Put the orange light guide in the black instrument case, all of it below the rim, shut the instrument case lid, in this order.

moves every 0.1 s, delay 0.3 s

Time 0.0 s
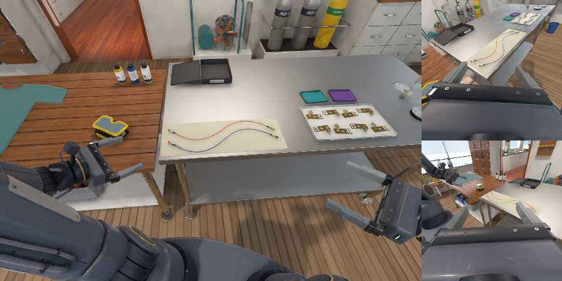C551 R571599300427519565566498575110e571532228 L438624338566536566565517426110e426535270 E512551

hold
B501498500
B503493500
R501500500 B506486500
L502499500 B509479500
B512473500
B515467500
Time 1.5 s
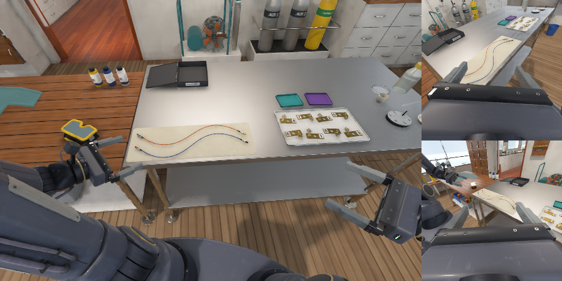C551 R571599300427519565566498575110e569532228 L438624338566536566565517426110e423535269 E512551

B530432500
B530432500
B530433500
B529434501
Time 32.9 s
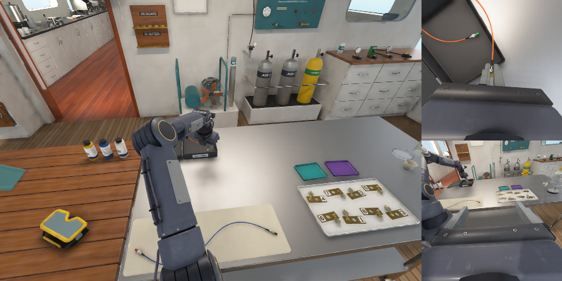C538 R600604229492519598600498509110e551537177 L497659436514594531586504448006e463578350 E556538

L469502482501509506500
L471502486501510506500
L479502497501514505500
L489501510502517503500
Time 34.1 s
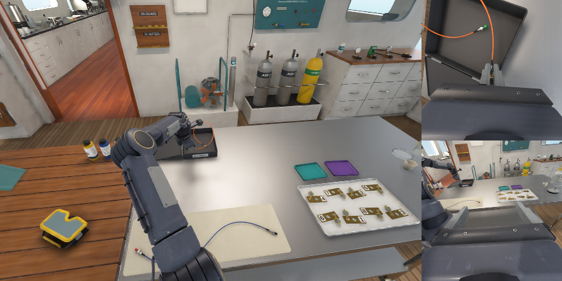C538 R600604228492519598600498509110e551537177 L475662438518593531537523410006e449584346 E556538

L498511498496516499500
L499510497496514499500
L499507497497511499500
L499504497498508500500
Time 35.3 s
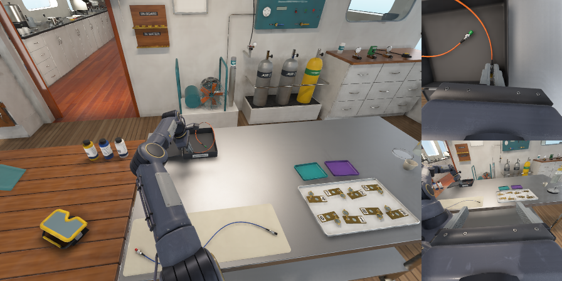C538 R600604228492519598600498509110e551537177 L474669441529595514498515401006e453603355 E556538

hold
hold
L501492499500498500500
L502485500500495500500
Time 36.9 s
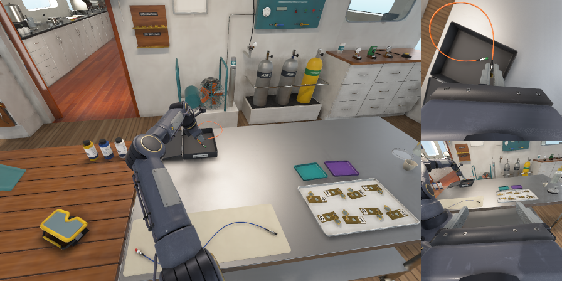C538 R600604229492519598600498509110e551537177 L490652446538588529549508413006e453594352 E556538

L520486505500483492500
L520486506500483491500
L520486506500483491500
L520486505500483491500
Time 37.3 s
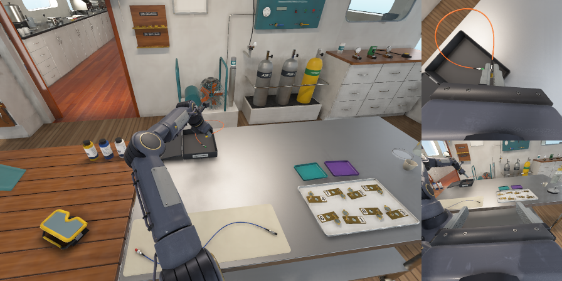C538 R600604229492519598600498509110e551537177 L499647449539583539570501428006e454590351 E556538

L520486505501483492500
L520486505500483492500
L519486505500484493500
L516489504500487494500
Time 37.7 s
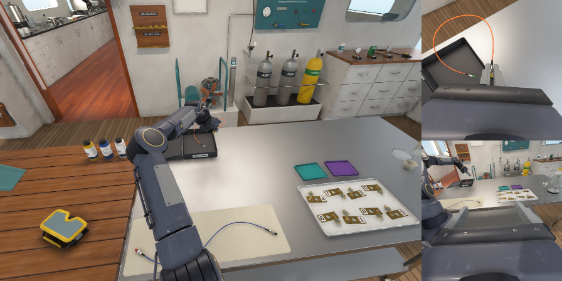C538 R600604228492519598600498509110e551537177 L508642452539578549585491448006e456586351 E556538

L511491503501490495500
L506494501500494497500
L503496500500497498500
hold
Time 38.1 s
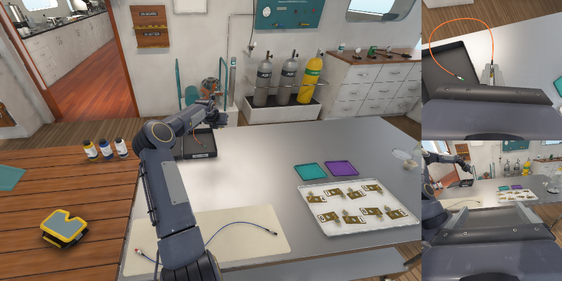C538 R600604229492519598600498509110e551537177 L515637454535575557593482467006e462580351 E556538

hold
hold
hold
hold
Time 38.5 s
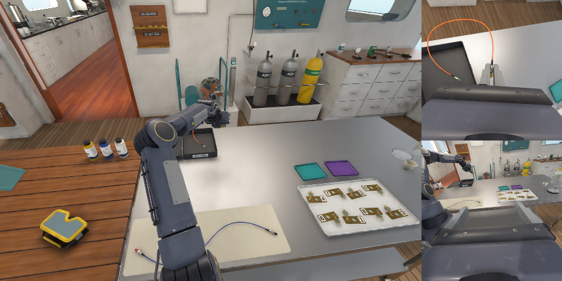C538 R600604228492519598600498509110e551537177 L516636455534574558593480471006e463579351 E556538

L495501501500498500500
L489504504500496500500
L481508509499493499500
L475511512499490499500
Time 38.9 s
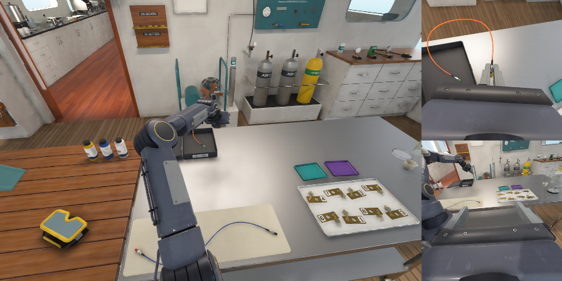C538 R600604228492519598600498509110e551537177 L516636455534574558593480471006e463579351 E556538

L470513514499488498500
L468515514500488498500
L467515515500488499500
L468515515499488499500
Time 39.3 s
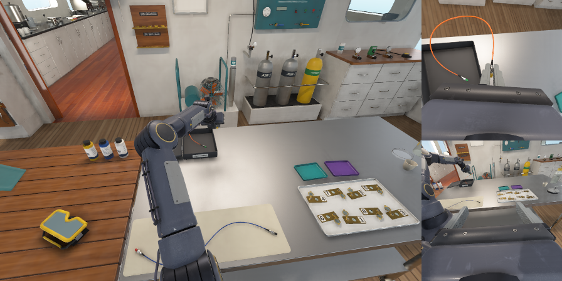C538 R600604228492519598600498509110e551537177 L507641459528574561596478482006e463581352 E556538

L468514515499487498500
L468514514500488498500
L468514509499491500500
L468514503498494501500
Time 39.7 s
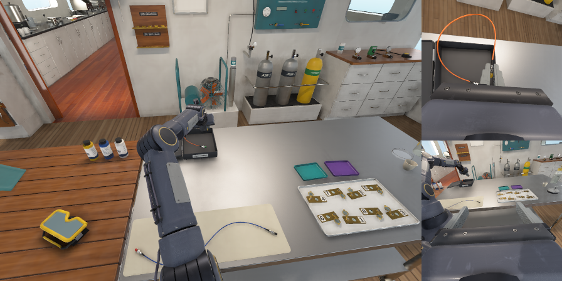C538 R600604228492519598600498509110e551537177 L494648466519574564597475500006e463587354 E556538

L473513492496501503500
L479510482495508504500
L483508476494512505500
L484507473494514506500
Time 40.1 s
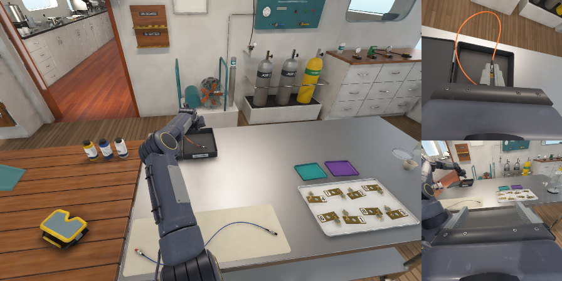C538 R600604228492519598600498509110e551537177 L480654469512576564596476512006e462593356 E556538

L487505472494515506500
L490502472495516506500
L495498472497517506500
L501494473499517506500
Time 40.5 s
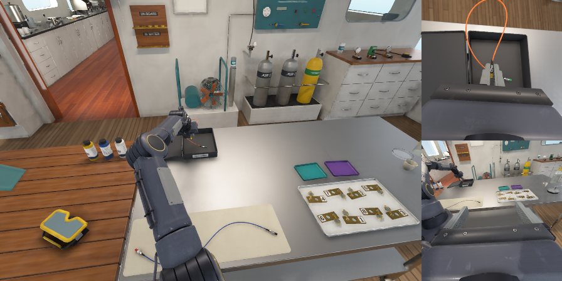C538 R600604228492519598600498509110e551537177 L473658460516582555599484496006e454593353 E556538

L504490475500518507500e491483486
L505489476500518506500e494484487
L505490478500516506500e493487488
L504491481500513505500e493490489
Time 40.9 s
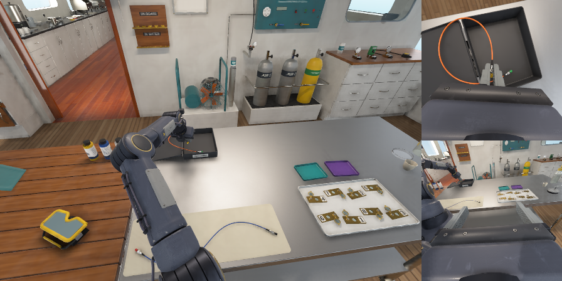C538 R600604229492519598600498509110e551537177 L472658449520586548596493472006e447588347 E556538

L503493486500509503500e496493493
L502496490500507502500
L502498495
L500498498
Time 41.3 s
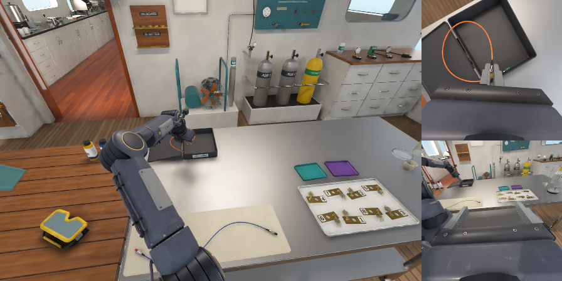C538 R600604229492519598600498509110e551537177 L473654441523587543588501452006e445582342 E556538

hold
hold
hold
hold
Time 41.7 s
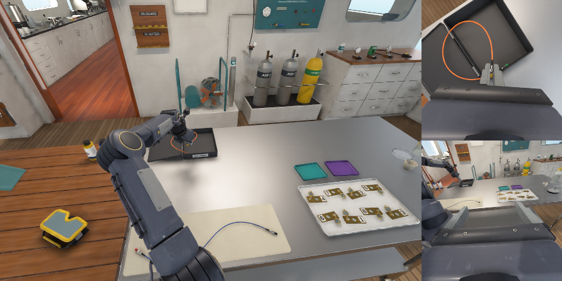C538 R600604229492519598600498509110e551537177 L474653439524588542586502448006e444581340 E556538

hold
L501499499
L502500499500503501500
L503501500500507501500
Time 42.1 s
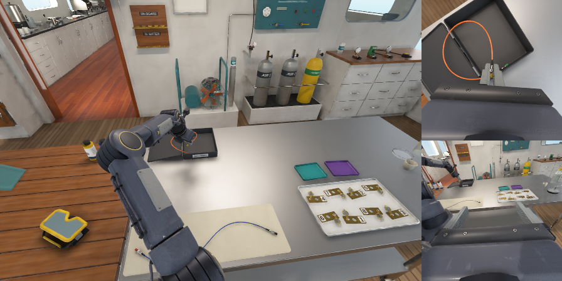C538 R600604229492519598600498509110e551537177 L474653439524588542586502448006e444581340 E556538

L505503500501511502500
L508504500501514503500
L509504500501516504500
L510505500501518504500
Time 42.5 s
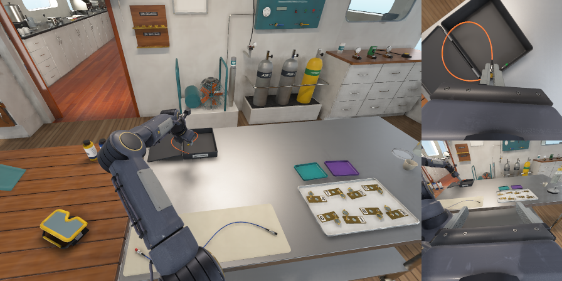C538 R600604229492519598600498509110e551537177 L475654439525588540582503443006e444582341 E556538

L510505501501519504500
L509506501500519504500
L509505500500519504500
L509505500501518504500
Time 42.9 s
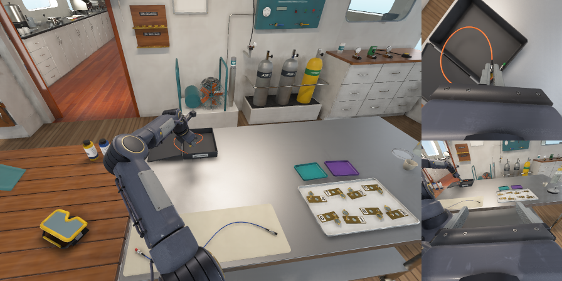C538 R600604228492519598600498509110e551537177 L479656440530589535565508424006e444587344 E556538

L509505500501519504500
L508506500501518504500
L504509501501517505500
L498512503500515505500
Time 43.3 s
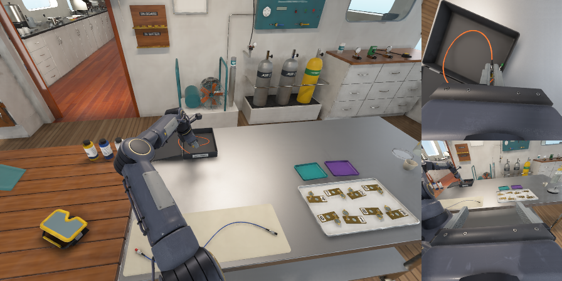C538 R600604228492519598600498509110e551537177 L482659440533591526541512410006e447594348 E556538

L493515504500512505500
L490515505500510506500
L491512504501507505500
L493508502500505503500
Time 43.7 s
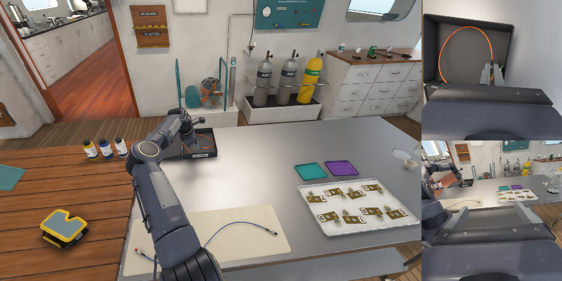C538 R600604228492519598600498509110e551537177 L483664442532593519517514402006e451600353 E556538

L496504500500502502500
hold
hold
hold
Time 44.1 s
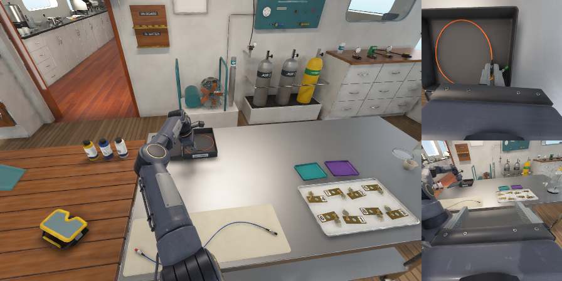C538 R600604228492519598600498509110e551537177 L480669443528595516507514401006e455605356 E556538

hold
L500498499500501500515
hold
hold
hold
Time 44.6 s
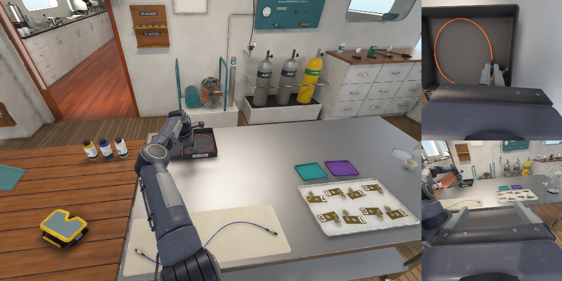C538 R600604228492519598600498509110e551537177 L480669443528595516507515401006e455605356 E556538

L500499499
hold
hold
hold
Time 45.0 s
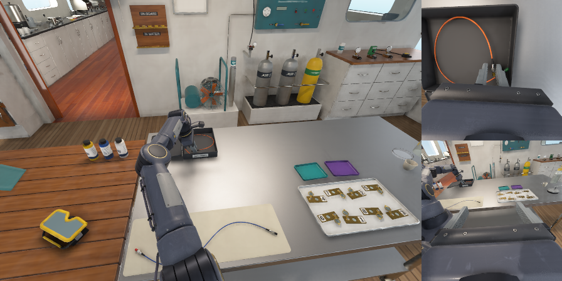C538 R600604228492519598600498509110e551537177 L480669443528595516506515401021e456605357 E556538

hold
L500491499502499500500
L500483500503499501503
L499472500505499502500
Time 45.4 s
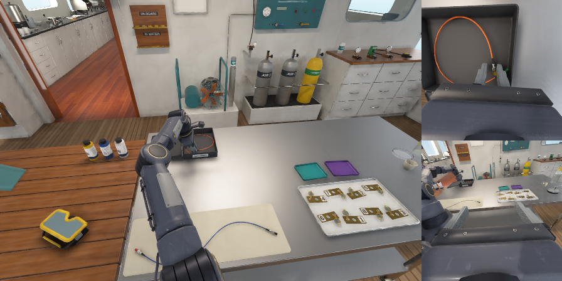C538 R600604228492519598600498509110e551537177 L480669443528595516506515401021e456605357 E556538

L497466499507498502511
L490463497511497503500
L483465493515497505523
L476474488516496506500
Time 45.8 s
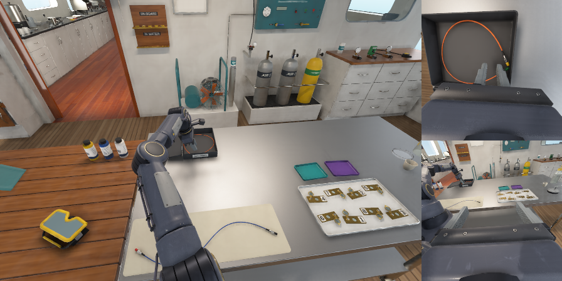C538 R600604228492519598600498509110e551537177 L480663444526594520507519402021e454601355 E556538

L472483485517496506513
L470487484517496506500e482464462
L471488484517496506512e490466465
L471489485517496506500e497467467
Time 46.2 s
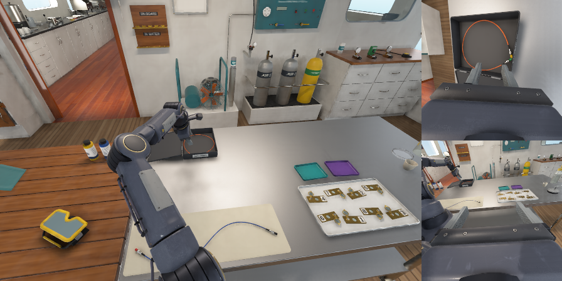C538 R600604229492519598600498509110e551537177 L473649442518590539510538408045e444585343 E556538

L472492485517496505507
L479495489513497504500
L487499493509498503500
L491501495507498503500
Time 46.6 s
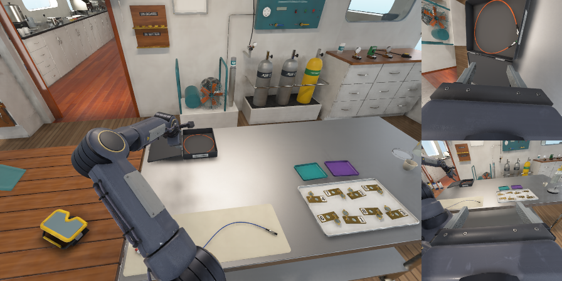C538 R600604229492519598600498509110e551537177 L461645435508578562511561421070e439571328 E556538

L492504495506499503500
L492503495506499502503
L493505494505499501500
L495503495505499502500
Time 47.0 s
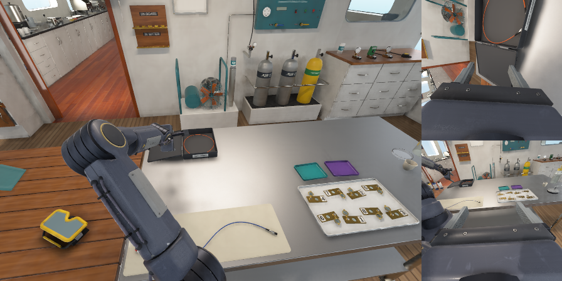C538 R600604229492519598600498509110e551537177 L454644432501568573510573432077e444562323 E556538

L492501496505498502500
L490501496505498502500e522497509
L490502495505498502500e515500508
L493503496505499502500
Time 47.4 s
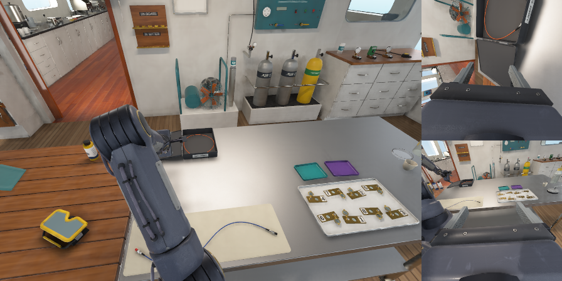C538 R600604229492519598600498509110e551537177 L451646430499562579509578438080e458556328 E556538

L492504496505498503500
L491509495507498503500
L489513494509498503500
L489513494509498503500
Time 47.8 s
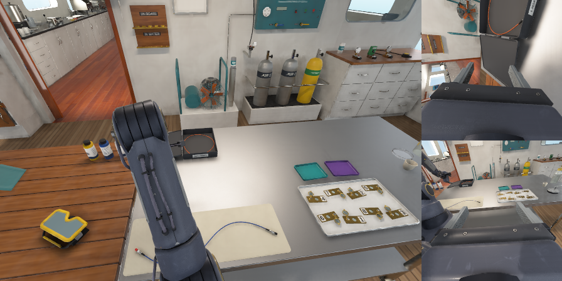C538 R600604229492519598600498509110e551537177 L448647429496556583508583445080e465555331 E556538

L492509496507498503500
L496504497
hold
L499499498501500500500
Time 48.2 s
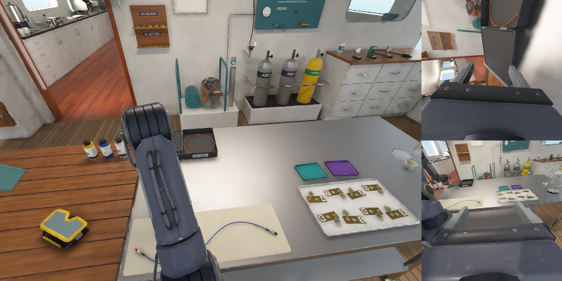C538 R600604229492519598600498509110e551537177 L443652427491545589506589455080e466559336 E556538

hold
hold
L500506503
L499513506
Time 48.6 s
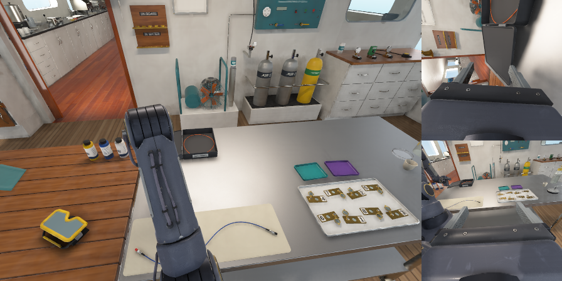C538 R600604229492519598600498509110e551537177 L442653426490542590505591458080e466561338 E556538

L499519508
L499520509
L499516512
L499508513
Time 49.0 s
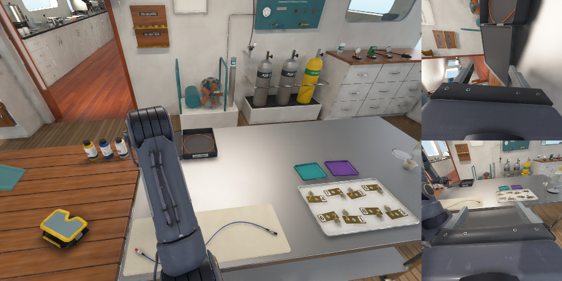C538 R600604229492519598600498509110e551537177 L442656428490542590505591458080e466563340 E556538

L499502511
L499499509500500502500
L500495506501502506500
L501491500502504509500
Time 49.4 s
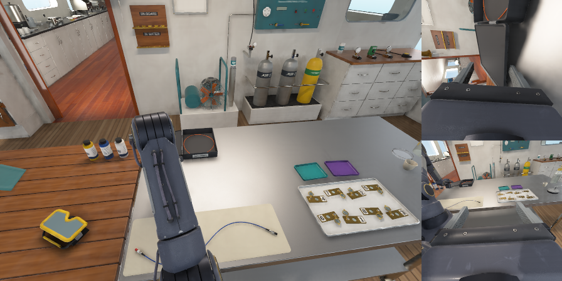C538 R600604228492519598600498509110e551537177 L441663433490542590505591458080e465570345 E556538

L500486497504505513500
L500484497504506516497e504495498
L500484497503506517500
L499483498503506517500
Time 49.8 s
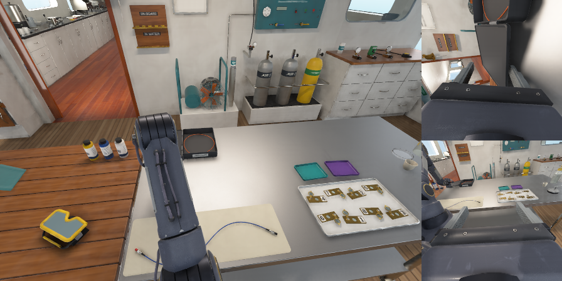C538 R600604228492519598600498509110e551537177 L441661435489540591497591459081e467571346 E556538

L500483498503506518500
L501482498503506518487
L502482498502506518500
L503483498501505518492
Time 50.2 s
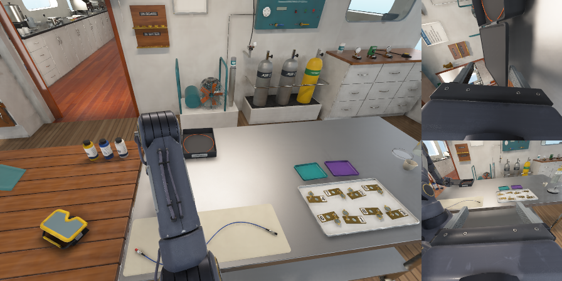C538 R600604229492519598600498509110e551537177 L441655434488533594472589465078e469568345 E556538

L505483499500505517500
L506483500500505517491
L508483500499505518500
L510484500497505518491
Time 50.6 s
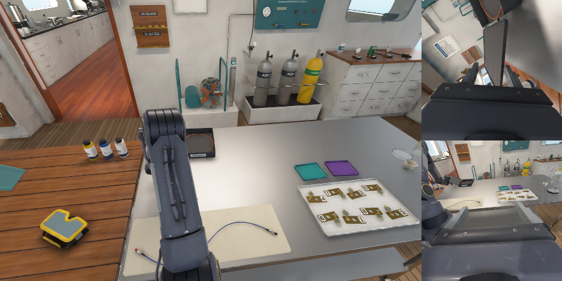C538 R600604229492519598600498509110e551537177 L442648434488527596446579471058e472566344 E556538

L512484500496505517500
L513485501495505517495
L515486501495505517500
L516488501494506516497e507489489
